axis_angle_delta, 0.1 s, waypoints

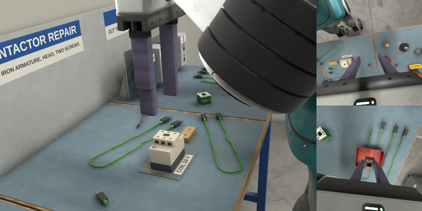R 285 -574 93, 0 0 -100, -7 -100 0, 37. L 359 261 278, 0 0 -100, 19 98 0, 70. Base. Camera 218 734 478, 27 -88 -40, -96 -26 -7

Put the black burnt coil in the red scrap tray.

right position: 0.2 0.2 -2.7; rotation: 0.29 -0.12 0.95 0.1; gripper: 0.0
left position: 0.0 0.0 0.0; rotation: -0.82 0.57 0.10 0.3; gripper: 7.0
base: 0.0 0.0 0.0
